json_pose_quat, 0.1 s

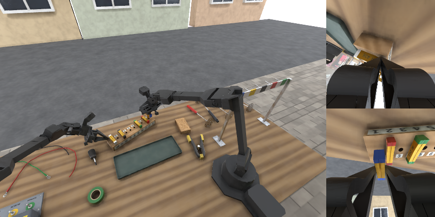R 554 -224 894, 47 17 -86, -33 95 1, 15. L 499 38 849, -12 -78 -61, 91 15 -38, 0. Camera -83 -35 1478, 70 -32 -64, -42 -91 0
{"right": {"position": [0.554, -0.224, 0.894], "rotation": [0.257, -0.158, 0.952, 0.047], "gripper": 0.015}, "left": {"position": [0.499, 0.038, 0.849], "rotation": [0.194, 0.518, 0.733, -0.395], "gripper": 0.000}}

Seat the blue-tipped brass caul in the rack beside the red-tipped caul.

{"right": {"position": [0.557, -0.231, 0.888], "rotation": [0.256, -0.157, 0.953, 0.046], "gripper": 0.005}}
